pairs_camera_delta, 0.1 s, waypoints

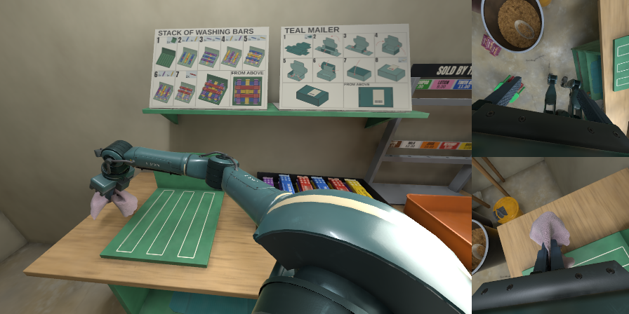R -441 133 554, -52 69 51, 28 -42 86, 4. L -454 152 16, 0 90 44, 57 -36 74, 110. Base. Head -55 26. Camera 504, 0 -90 -44

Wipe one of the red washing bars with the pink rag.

R: position x=+66 y=-39 z=-9 rotation rx=-0.6 ry=+5.0 rz=+2.6 grip=-4 | L: position x=+0 y=+0 z=+0 | base forward=+0 left=+0 turn_left=+0.0 | head pan=+0.5 tilt=+0.0
